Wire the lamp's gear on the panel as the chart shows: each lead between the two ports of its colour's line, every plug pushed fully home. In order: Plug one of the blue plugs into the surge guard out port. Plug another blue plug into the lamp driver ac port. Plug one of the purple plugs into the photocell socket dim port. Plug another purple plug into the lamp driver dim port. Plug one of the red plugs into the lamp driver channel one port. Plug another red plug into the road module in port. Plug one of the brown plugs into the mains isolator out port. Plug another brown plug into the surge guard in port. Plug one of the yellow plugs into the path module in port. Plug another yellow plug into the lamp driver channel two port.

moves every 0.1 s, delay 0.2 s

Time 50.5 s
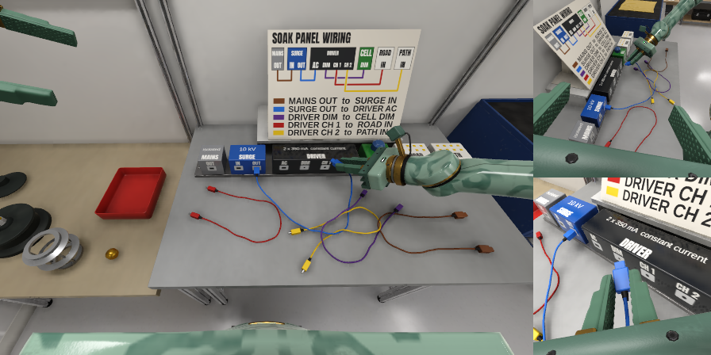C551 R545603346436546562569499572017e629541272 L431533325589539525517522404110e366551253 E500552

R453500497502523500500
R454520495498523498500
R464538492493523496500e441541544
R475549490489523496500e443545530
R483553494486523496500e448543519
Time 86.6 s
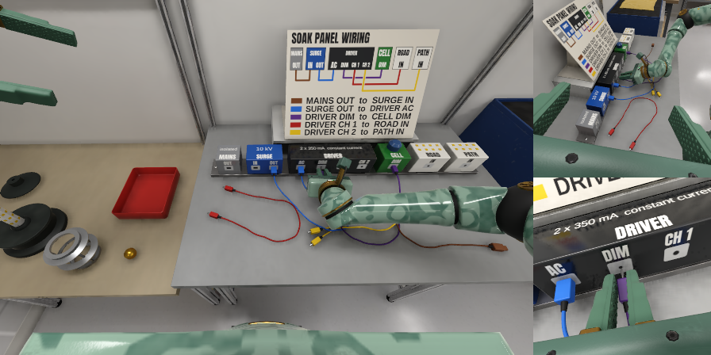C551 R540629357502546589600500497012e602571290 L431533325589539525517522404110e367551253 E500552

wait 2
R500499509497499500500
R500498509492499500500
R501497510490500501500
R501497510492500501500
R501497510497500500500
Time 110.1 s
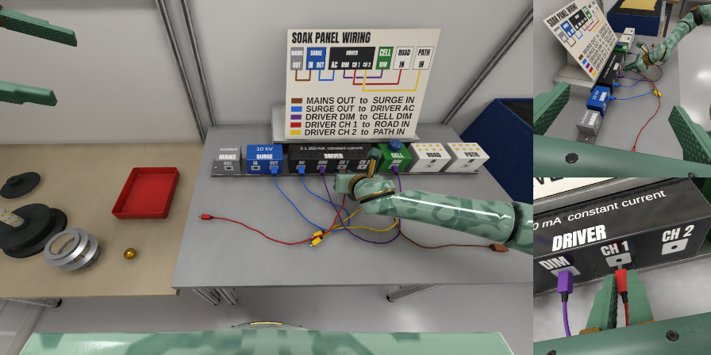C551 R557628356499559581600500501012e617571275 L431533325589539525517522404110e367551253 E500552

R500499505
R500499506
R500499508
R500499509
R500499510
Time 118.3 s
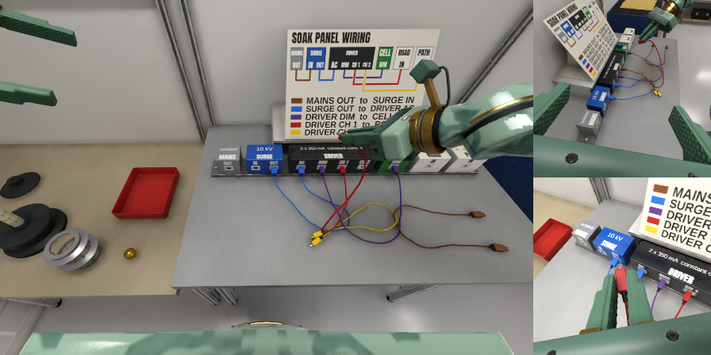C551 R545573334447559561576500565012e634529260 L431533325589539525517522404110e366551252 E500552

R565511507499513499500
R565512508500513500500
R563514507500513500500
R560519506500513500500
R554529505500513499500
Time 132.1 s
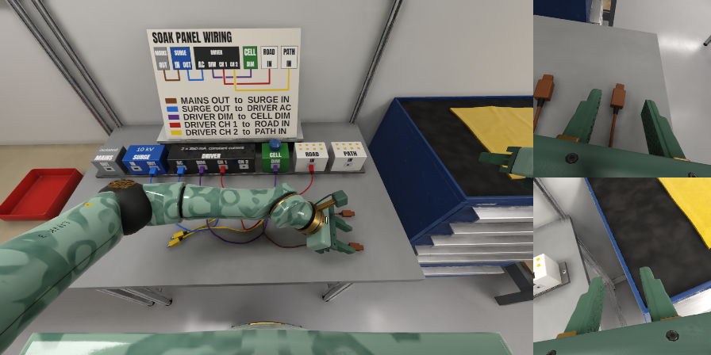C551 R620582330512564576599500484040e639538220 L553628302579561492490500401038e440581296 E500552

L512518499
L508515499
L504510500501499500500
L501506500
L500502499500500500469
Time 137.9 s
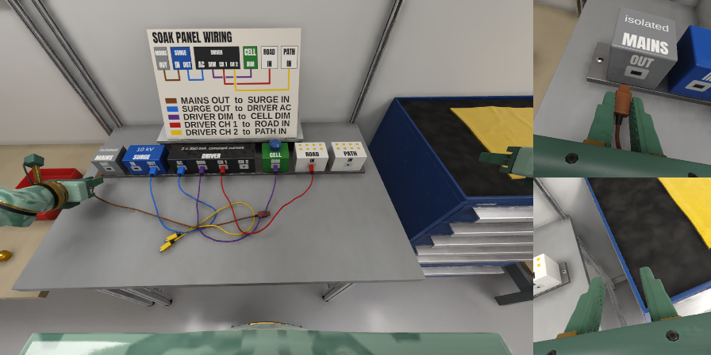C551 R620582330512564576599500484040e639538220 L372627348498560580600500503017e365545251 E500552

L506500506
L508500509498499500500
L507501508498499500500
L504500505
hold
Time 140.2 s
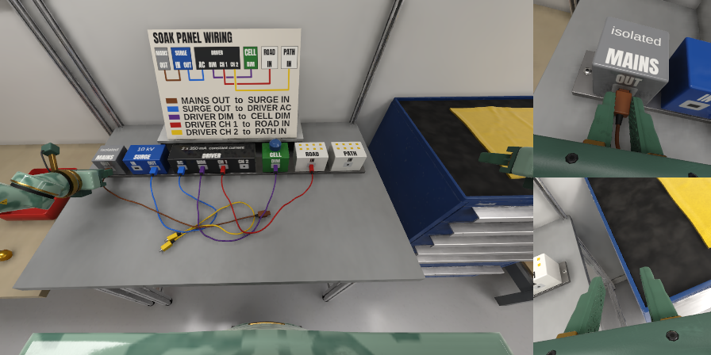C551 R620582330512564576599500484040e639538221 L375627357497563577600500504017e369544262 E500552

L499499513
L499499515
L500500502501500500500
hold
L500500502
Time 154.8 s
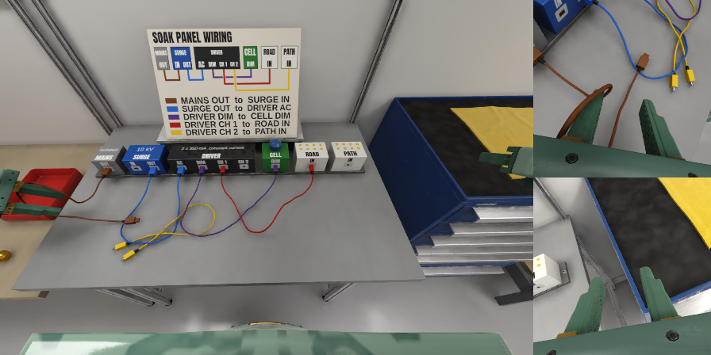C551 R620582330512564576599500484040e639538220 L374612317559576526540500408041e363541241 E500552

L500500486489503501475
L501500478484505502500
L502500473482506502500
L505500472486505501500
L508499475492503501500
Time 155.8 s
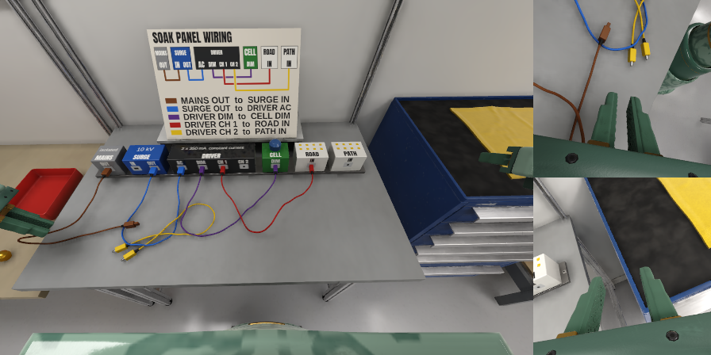C551 R620582330512564576599500484040e639538220 L378612300558582499533476409013e362540236 E500552

hold
hold
hold
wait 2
L504505504504500501511
L510511509509500502529
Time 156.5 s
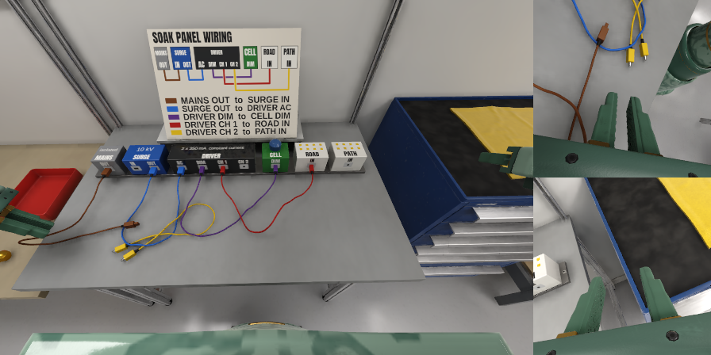C551 R620582330512564576599500484040e639538220 L378612300558581499532476408013e362540236 E500552

L519519515514501502500
L526525520517502499503
L531527522515505492500
L530525519511508486500
L523518514507507486500
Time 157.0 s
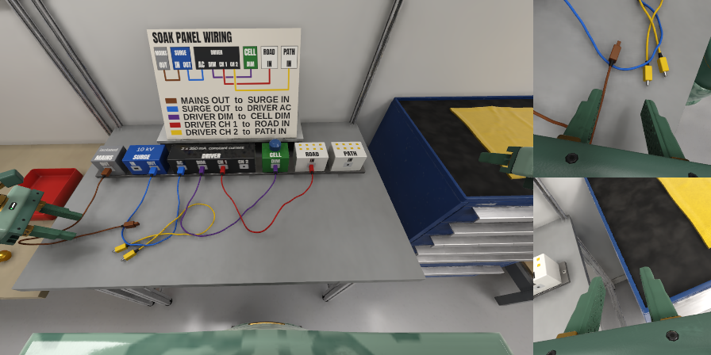C551 R620582330512564576599500484040e639538220 L388622308561578515528496404045e363542239 E500552

L515511509505505489500e506507525
L507505504503503494500e504503514
L503501502
hold
hold
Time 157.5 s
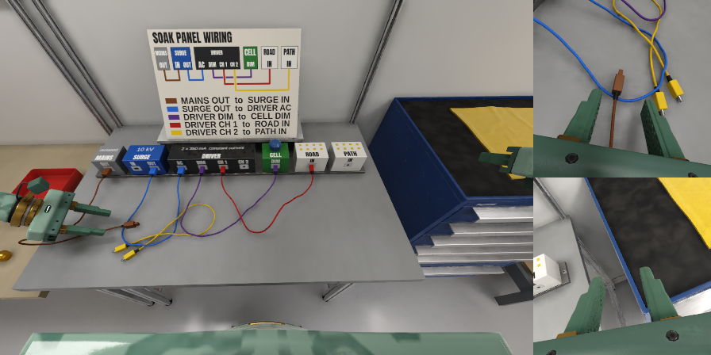C551 R620582330512564576599500484040e639538220 L396628313574566515519500402045e365546250 E500552

L506500501498500509495
L513501503496500518488
L519500506495501526500
L520501507494501530497
L514505506494500532500
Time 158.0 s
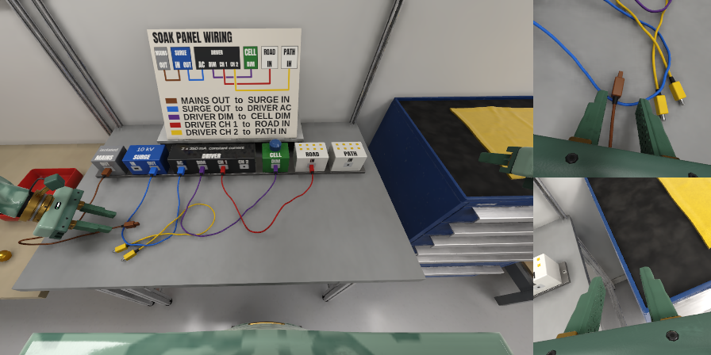C551 R620582330512564576599500484040e639538220 L400629314557582510519499402033e365543249 E500552

L506510503494500532500
L500511501495500529500
L498509501496500523500e510502525
L499505500498500513500
hold
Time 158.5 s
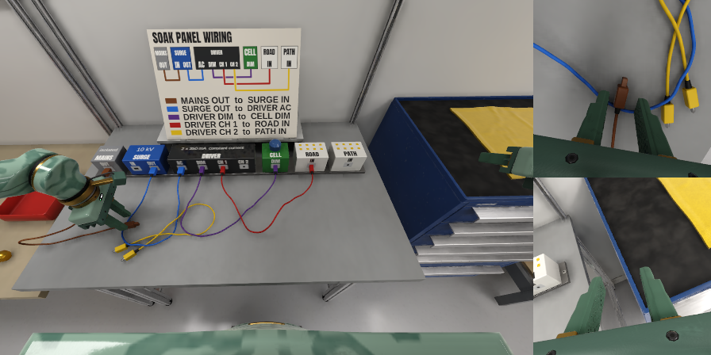C551 R620582330512564576599500484040e639538220 L404633316509600501519500402030e369541262 E500552

hold
hold
L500504499500500500497
L500508499500499500500
L500509499
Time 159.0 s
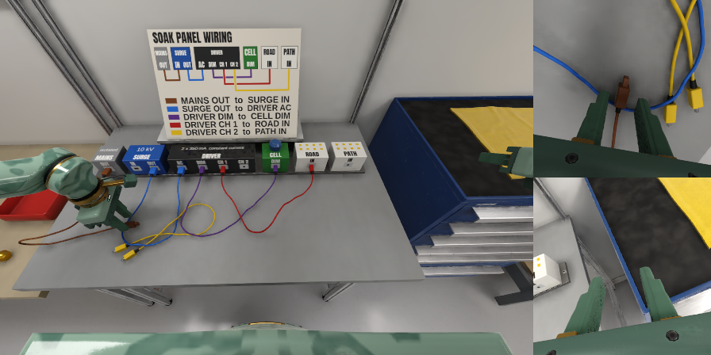C551 R620582330512564576599500484040e639538220 L404634316505600501519500402026e369541263 E500552

L500508499
L500505499
L500502499500500500473
hold
hold
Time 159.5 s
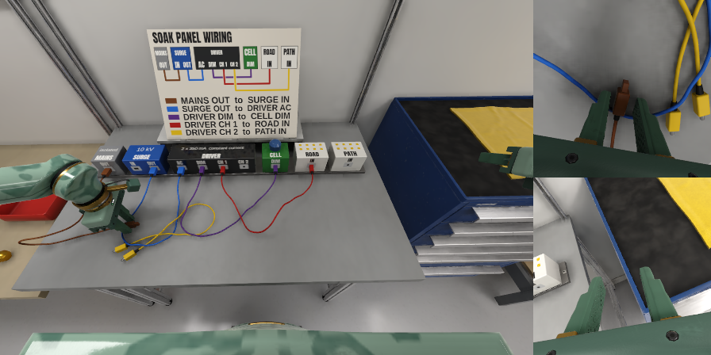C551 R620582330512564576599500484040e639538220 L404638315505600501520500402012e370543264 E500552

hold
L500499500
L500496501497498499500
L502493501494495498500
L506493503489487496500
L509495504486480494500
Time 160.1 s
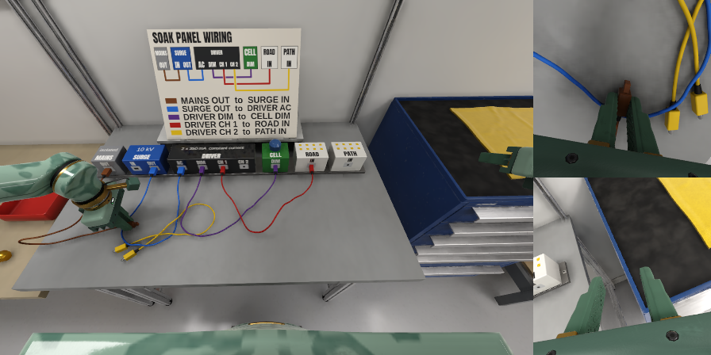C551 R620582330512564576599500484040e639538220 L405636316506600497523495403012e370542265 E500552

L511496506484476493500
L512496506484474492500
L512498505486474491500
L511499505488474489500
L511500505489473488500
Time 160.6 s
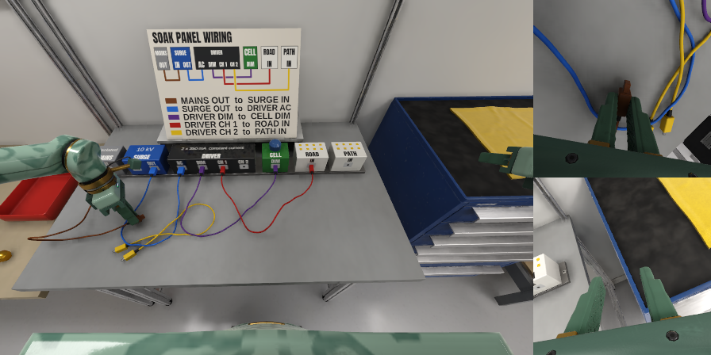C551 R620582330512564576599500484040e639538220 L410634318526594477557465426012e375545273 E500552

L510500505490474487500
L510501505490475486500
L509502505490476485500
L506503504491482485500
L503503502494488486500
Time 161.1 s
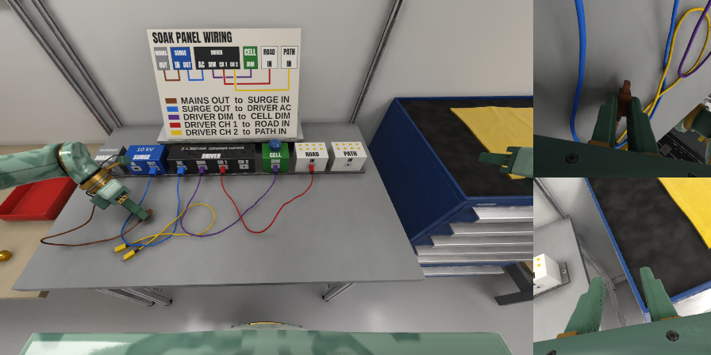C551 R620582330512564576599500484040e639538220 L416635321559578479571438467012e376553273 E500552

L502502501497493491500
hold
hold
hold
hold
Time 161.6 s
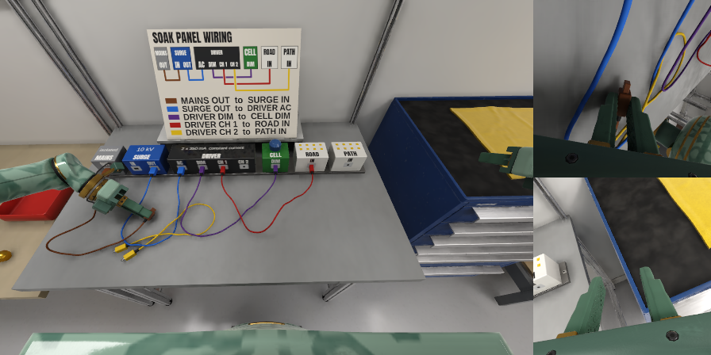C551 R620582330512564576599500484040e639538220 L417636322571568482565427479012e377557273 E500552

L500500500
L500501499
L501502499500501501500
L500503499
L500502500
L500502500
L500500499
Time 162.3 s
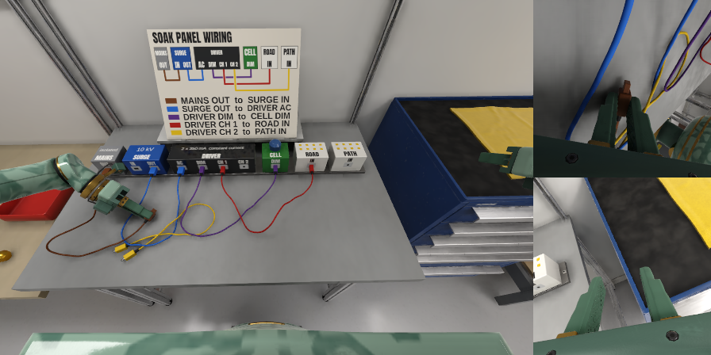C551 R620582330512564576599500484040e639538220 L417637322571568482565427479012e378557273 E500552

hold
hold
L500500500
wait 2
L500499500501499499510
L501498499501499499506
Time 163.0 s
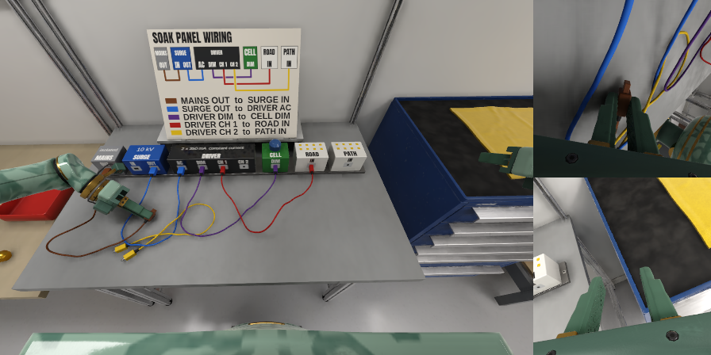C551 R620582330512564576599500484040e639538220 L417637322570569482565427478012e378557273 E500552

L499500500
hold
L498500501
L496499501
L493499502
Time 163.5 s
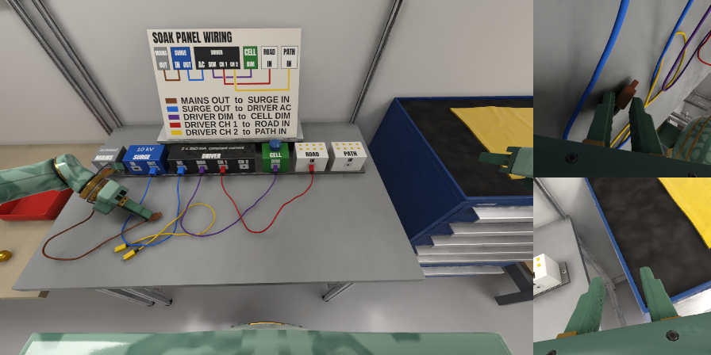C551 R620582330512564576599500484040e639538220 L417636322571568483565427479018e377557272 E500552

L491499503
L492498503
L492496503
L493488502
L493482500503499500507
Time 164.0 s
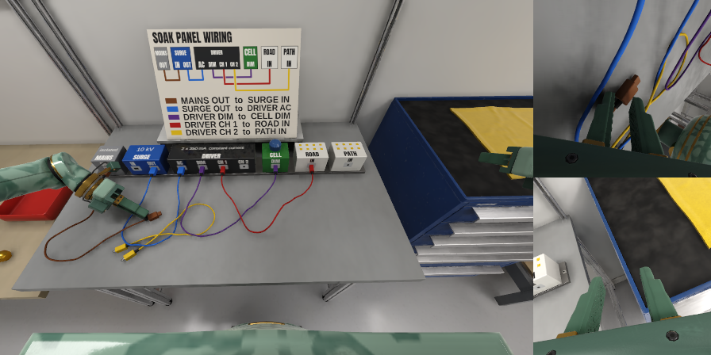C551 R620582330512564576599500484040e639538220 L413635323571568483565427478018e378557273 E500552

L496483495512497499500
L500487490521495497506
L502489487528493497500
L502488487531491497507
L502488487531491497500
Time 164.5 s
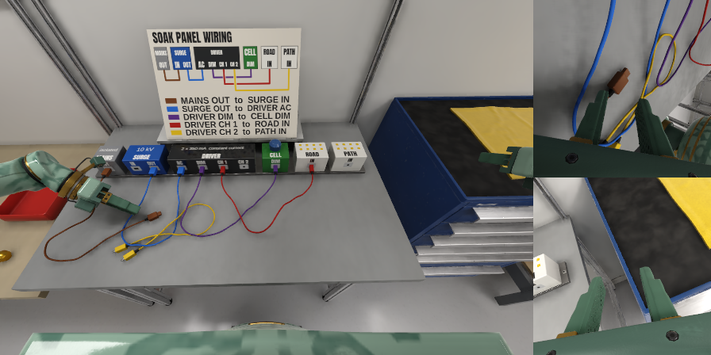C551 R620582330512564576599500484040e639538220 L411628321573568501565432466031e368551257 E500552

L502490487530491499503
L501497492525489508500
L500504497519486515500
L501506500513486516500
L500507499509488516500
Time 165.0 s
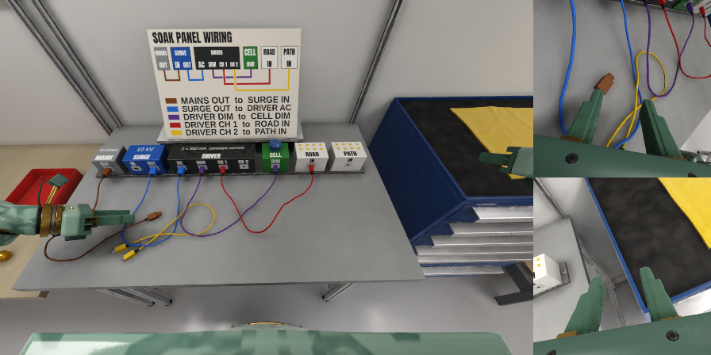C551 R620582330512564576599500484040e639538220 L412624316565561547576459449041e363543237 E500552

L500505500507490515500
L500504501508490514504
L500505501509489514500
L500503501508490513500
hold
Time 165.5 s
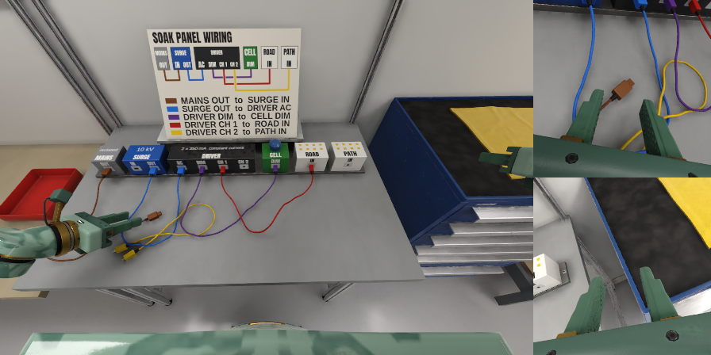C551 R620582330512564576599500484040e639538220 L412627316535565568592490463045e363543236 E500552

hold
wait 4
L500500500
L500500501
hold
hold
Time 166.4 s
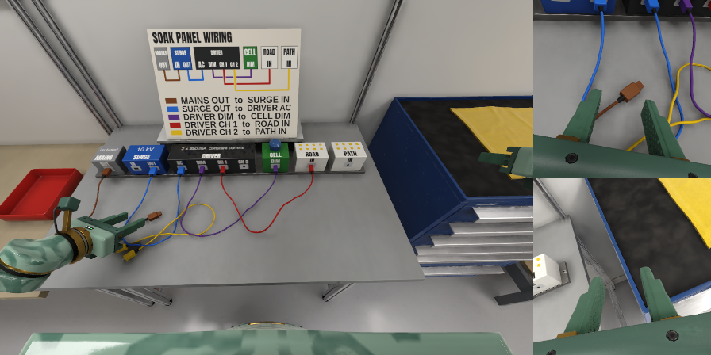C551 R620582330512564576599500484040e639538220 L412628317524564573595500469045e363545237 E500552

hold
L500500502500503501500
L501500504500508501500
L501500504500516500500
L502500503499523500500
L502499502499524500500
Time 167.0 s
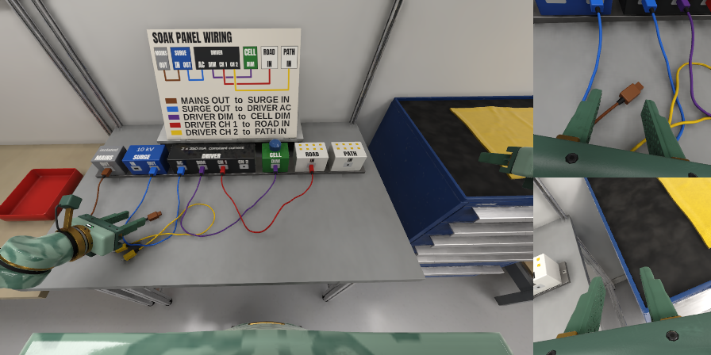C551 R620582330512564576599500484040e639538220 L412628318530564571592500461045e363544237 E500552

L503498502500522500500
L502499500499521501500
L502500501499523501500
L501500502499523500500e502503517
L500500504499517500500
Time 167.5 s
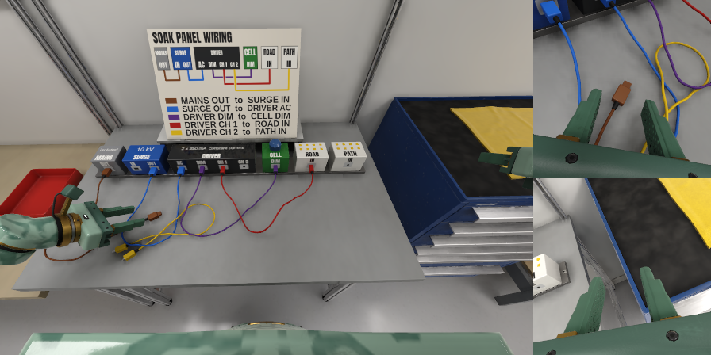C551 R620582330512564576599500484040e639538220 L413628319555566552569501427045e363545240 E500552

L499498506500511500500
L500500502
hold
hold
hold
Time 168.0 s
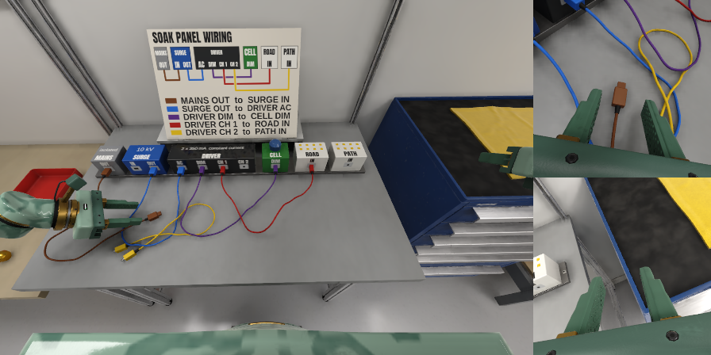C551 R620582330512564576599500484040e639538220 L414628320565566538551500414045e364546245 E500552

L504506502499500500492
L508512504499499500486
L511516506
L510517505
L507515503
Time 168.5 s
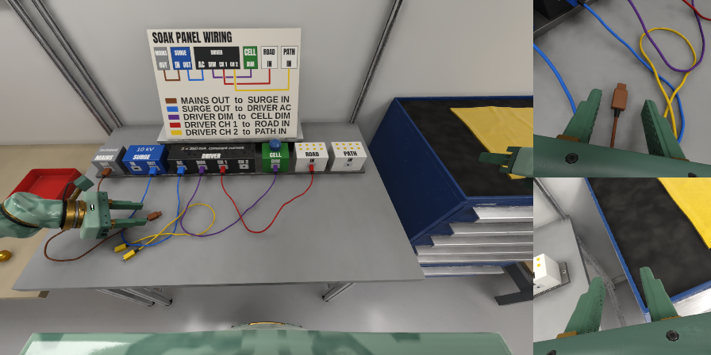C551 R620582330512564576599500484040e639538220 L416632322565566538551499414045e365548249 E500552

L503511501
hold
L500501500500500500469
hold
hold
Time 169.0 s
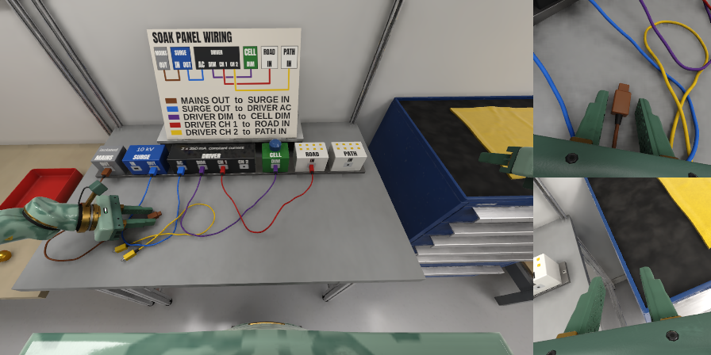C551 R620582330512564576599500484040e639538220 L418637323565566538551499414017e366552252 E500552

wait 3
L500493500
L498485502
L493472507
L488462513501499500500
L483462519501496499500
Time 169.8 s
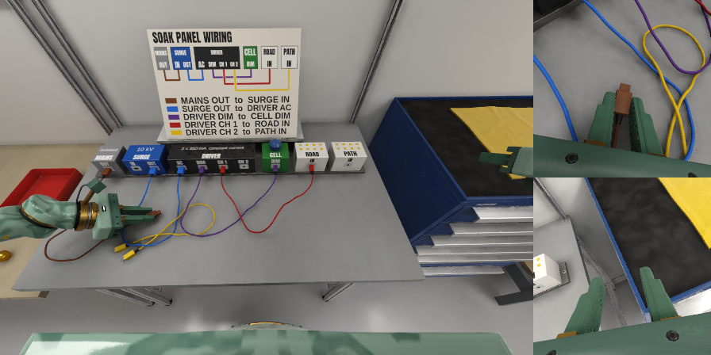C551 R620582330512564576599500484040e639538220 L418633324565566538551499414017e365548250 E500552

L479468523502492497500
L482482523505484495500
L487493521507477493500
L489500516506475494500
L489502513504476496500
